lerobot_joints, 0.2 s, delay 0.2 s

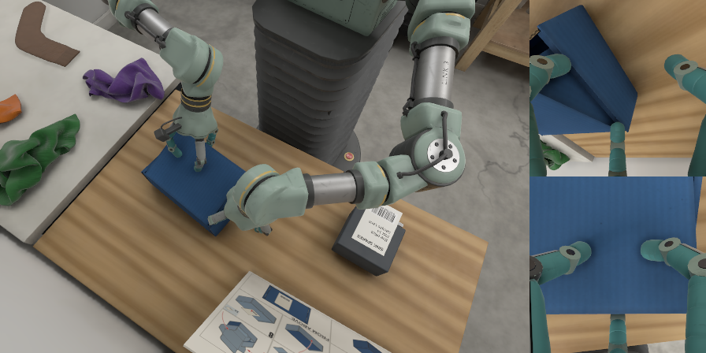R joints 91 21 -97 105 -142 99 -2, 536 -53 112, 35 -1 -94, -50 -85 -18, 62, tips 0 -37 146, 32 15 145, -39 23 147. L joints 75 29 -73 78 -122 99 103, 577 117 82, -1 -32 -95, 4 95 -32, 98, tips 0 57 147, 50 -29 147, -49 -29 147. Torso joints 324. Base. Camera 710 298 731, -33 -26 -90, -60 80 -1
{"right_j1.pos": 90.5, "right_j2.pos": 21.4, "right_j3.pos": -97.2, "right_j4.pos": 105.1, "right_j5.pos": -142.4, "right_j6.pos": 98.5, "right_j7.pos": -1.6, "right_grip.pos": 44, "right_thumb_x.pos": 0.0, "right_thumb_y.pos": -37.5, "right_thumb_z.pos": 146.0, "right_index_x.pos": 32.2, "right_index_y.pos": 14.8, "right_index_z.pos": 145.2, "right_middle_x.pos": -38.6, "right_middle_y.pos": 22.5, "right_middle_z.pos": 146.6, "left_j1.pos": 74.5, "left_j2.pos": 29.3, "left_j3.pos": -73.3, "left_j4.pos": 77.8, "left_j5.pos": -122.2, "left_j6.pos": 99.5, "left_j7.pos": 102.8, "left_grip.pos": 69, "left_thumb_x.pos": 0.0, "left_thumb_y.pos": 57.3, "left_thumb_z.pos": 146.8, "left_index_x.pos": 49.8, "left_index_y.pos": -28.6, "left_index_z.pos": 146.8, "left_middle_x.pos": -49.1, "left_middle_y.pos": -28.6, "left_middle_z.pos": 146.5, "t1.pos": 324.2, "forward.pos": 0.0, "left.pos": 0.0, "turn_left.pos": 0.0}

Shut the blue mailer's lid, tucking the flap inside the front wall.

{"right_j1.pos": 90.1, "right_j2.pos": 20.4, "right_j3.pos": -95.8, "right_j4.pos": 98.3, "right_j5.pos": -133.7, "right_j6.pos": 99.1, "right_j7.pos": -9.0, "right_grip.pos": 45, "right_thumb_x.pos": 0.0, "right_thumb_y.pos": -38.5, "right_thumb_z.pos": 146.0, "right_index_x.pos": 32.7, "right_index_y.pos": 18.8, "right_index_z.pos": 146.2, "right_middle_x.pos": -36.8, "right_middle_y.pos": 21.3, "right_middle_z.pos": 146.2, "left_j1.pos": 73.9, "left_j2.pos": 28.6, "left_j3.pos": -74.4, "left_j4.pos": 77.6, "left_j5.pos": -123.6, "left_j6.pos": 98.9, "left_j7.pos": 103.8, "left_grip.pos": 67, "left_thumb_x.pos": 0.0, "left_thumb_y.pos": 57.3, "left_thumb_z.pos": 146.7, "left_index_x.pos": 47.8, "left_index_y.pos": -25.4, "left_index_z.pos": 147.9, "left_middle_x.pos": -50.3, "left_middle_y.pos": -25.4, "left_middle_z.pos": 147.2, "t1.pos": 323.7, "forward.pos": 0.1, "left.pos": 0.2, "turn_left.pos": 0.0}
